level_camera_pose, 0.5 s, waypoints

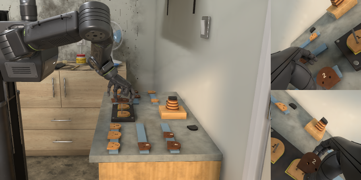R -46 339 1053, 0 100 -1, 100 0 4, 44, tips 13 10 105, 20 67 105, 5 67 105, -8 35 47, -18 35 42. L -91 378 1267, 1 100 0, -98 0 -21, 67, tips 13 1 105, 20 -79 106, 5 -79 105, -9 -33 56, -18 -33 50. Base. Camera 423, 0 27 96, 100 -2 0
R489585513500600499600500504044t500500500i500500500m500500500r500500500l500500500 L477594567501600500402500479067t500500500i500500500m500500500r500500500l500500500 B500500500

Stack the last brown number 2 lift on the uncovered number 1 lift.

R489586513500600501600500504030t501513499i499492499m500495499 L477601567500600501402500478056t500494500i500506500m500507500
